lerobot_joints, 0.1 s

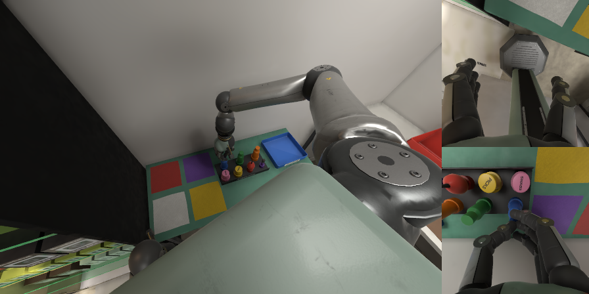R joints 75 54 -99 106 -72 -14 61, 452 -291 138, 1 0 -100, 19 98 0, 0, tips 0 -6 144, 23 0 145, 0 7 147, -23 0 145. L joints -15 31 -54 134 27 -101 123, 211 105 102, 0 0 -100, 0 -100 0, 126, tips 0 76 145, 23 -74 147, 0 -74 147, -23 -74 147. Torso joints 869. Base. Camera 108 -47 806, 48 -32 -82, -55 -83 0
{"right_j1.pos": 75.0, "right_j2.pos": 53.9, "right_j3.pos": -99.2, "right_j4.pos": 105.7, "right_j5.pos": -71.6, "right_j6.pos": -14.4, "right_j7.pos": 61.0, "right_grip.pos": 0, "right_thumb_x.pos": 0.0, "right_thumb_y.pos": -6.3, "right_thumb_z.pos": 143.9, "right_index_x.pos": 23.0, "right_index_y.pos": 0.3, "right_index_z.pos": 145.2, "right_middle_x.pos": 0.0, "right_middle_y.pos": 7.2, "right_middle_z.pos": 147.1, "right_ring_x.pos": -23.0, "right_ring_y.pos": 0.3, "right_ring_z.pos": 145.2, "left_j1.pos": -15.0, "left_j2.pos": 31.5, "left_j3.pos": -54.0, "left_j4.pos": 134.2, "left_j5.pos": 27.2, "left_j6.pos": -101.1, "left_j7.pos": 123.0, "left_grip.pos": 100, "left_thumb_x.pos": 0.0, "left_thumb_y.pos": 75.8, "left_thumb_z.pos": 144.9, "left_index_x.pos": 23.0, "left_index_y.pos": -74.1, "left_index_z.pos": 146.5, "left_middle_x.pos": 0.0, "left_middle_y.pos": -74.1, "left_middle_z.pos": 146.5, "left_ring_x.pos": -23.0, "left_ring_y.pos": -74.1, "left_ring_z.pos": 146.5, "t1.pos": 869.3, "forward.pos": 0.0, "left.pos": 0.0, "turn_left.pos": 0.0}

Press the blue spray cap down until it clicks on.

{"right_j1.pos": 74.8, "right_j2.pos": 53.7, "right_j3.pos": -99.3, "right_j4.pos": 105.4, "right_j5.pos": -71.3, "right_j6.pos": -14.5, "right_j7.pos": 60.8, "right_grip.pos": 0, "right_thumb_x.pos": 0.0, "right_thumb_y.pos": -5.4, "right_thumb_z.pos": 143.4, "right_index_x.pos": 23.0, "right_index_y.pos": 1.6, "right_index_z.pos": 145.7, "right_middle_x.pos": 0.0, "right_middle_y.pos": 3.6, "right_middle_z.pos": 145.8, "right_ring_x.pos": -23.0, "right_ring_y.pos": 1.7, "right_ring_z.pos": 145.7, "left_j1.pos": -15.0, "left_j2.pos": 31.5, "left_j3.pos": -54.0, "left_j4.pos": 134.2, "left_j5.pos": 27.2, "left_j6.pos": -101.1, "left_j7.pos": 123.0, "left_grip.pos": 100, "left_thumb_x.pos": 0.0, "left_thumb_y.pos": 75.8, "left_thumb_z.pos": 144.8, "left_index_x.pos": 23.0, "left_index_y.pos": -74.1, "left_index_z.pos": 146.5, "left_middle_x.pos": 0.0, "left_middle_y.pos": -74.1, "left_middle_z.pos": 146.5, "left_ring_x.pos": -23.0, "left_ring_y.pos": -74.1, "left_ring_z.pos": 146.5, "t1.pos": 869.3, "forward.pos": 0.0, "left.pos": 0.0, "turn_left.pos": 0.0}
